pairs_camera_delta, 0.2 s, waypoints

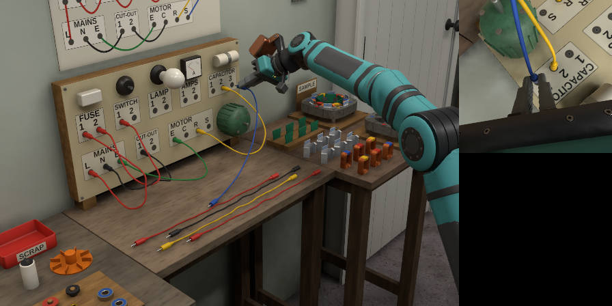R 45 -206 1684, -76 36 54, -62 -18 -76, 10. Base. Camera 723, -3 -91 -41

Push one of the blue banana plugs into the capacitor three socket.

position x=-1 y=+0 z=+0 rotation rx=-0.1 ry=+0.0 rz=+0.0 grip=-10 | base forward=+0 left=+0 turn_left=+0.0
